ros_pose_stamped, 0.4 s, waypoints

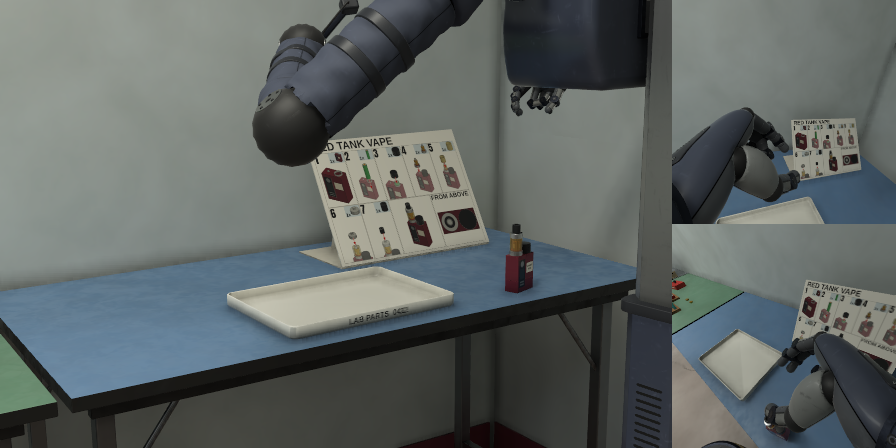R 455 -342 359, -21 66 -72, 96 27 -3, 50, tips 15 14 124, 23 80 125, 6 79 125, -10 40 66, -22 39 60. L 504 118 426, 20 -78 -60, -93 4 -37, 15, tips 15 -25 124, 15 -67 126, 6 -43 74, -10 -40 66, -22 -39 60. Base. Camera -810 1141 532, 77 -60 -21, -62 -79 -2
right_pose: {position: {x: 0.4550, y: -0.3416, z: 0.3592}, orientation: {x: -0.564, y: -0.736, z: -0.214, w: 0.306}}
right_gripper: {position: 0.0501}
right_thumb: {thumb_x: 0.0146, thumb_y: 0.0142, thumb_z: 0.1239}
right_index: {index_x: 0.0233, index_y: 0.0796, index_z: 0.1254}
right_middle: {middle_x: 0.0060, middle_y: 0.0791, middle_z: 0.1248}
right_ring: {ring_x: -0.0098, ring_y: 0.0404, ring_z: 0.0665}
right_little: {little_x: -0.0215, little_y: 0.0391, little_z: 0.0600}
left_pose: {position: {x: 0.5035, y: 0.1182, z: 0.4263}, orientation: {x: 0.559, y: -0.697, z: 0.410, w: 0.183}}
left_gripper: {position: 0.0150}
left_thumb: {thumb_x: 0.0150, thumb_y: -0.0253, thumb_z: 0.1242}
left_index: {index_x: 0.0152, index_y: -0.0672, index_z: 0.1256}
left_middle: {middle_x: 0.0063, middle_y: -0.0434, middle_z: 0.0742}
left_ring: {ring_x: -0.0098, ring_y: -0.0404, ring_z: 0.0658}
left_little: {little_x: -0.0216, little_y: -0.0391, little_z: 0.0596}
base: {forward: 0.0000, left: 0.0000, turn_left: 0.000}

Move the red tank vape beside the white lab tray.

right_pose: {position: {x: 0.4522, y: -0.3596, z: 0.3586}, orientation: {x: -0.586, y: -0.711, z: -0.249, w: 0.299}}
right_gripper: {position: 0.0500}
right_thumb: {thumb_x: 0.0146, thumb_y: 0.0139, thumb_z: 0.1240}
right_index: {index_x: 0.0233, index_y: 0.0797, index_z: 0.1254}
right_middle: {middle_x: 0.0059, middle_y: 0.0792, middle_z: 0.1248}
right_little: {little_x: -0.0213, little_y: 0.0391, little_z: 0.0601}
left_pose: {position: {x: 0.5284, y: 0.0679, z: 0.4554}, orientation: {x: 0.588, y: -0.732, z: 0.312, w: 0.145}}
left_gripper: {position: 0.0151}
left_thumb: {thumb_x: 0.0153, thumb_y: -0.0260, thumb_z: 0.1250}
left_index: {index_x: 0.0150, index_y: -0.0677, index_z: 0.1256}
left_middle: {middle_x: 0.0062, middle_y: -0.0437, middle_z: 0.0739}
left_ring: {ring_x: -0.0099, ring_y: -0.0405, ring_z: 0.0659}
left_little: {little_x: -0.0214, little_y: -0.0391, little_z: 0.0597}
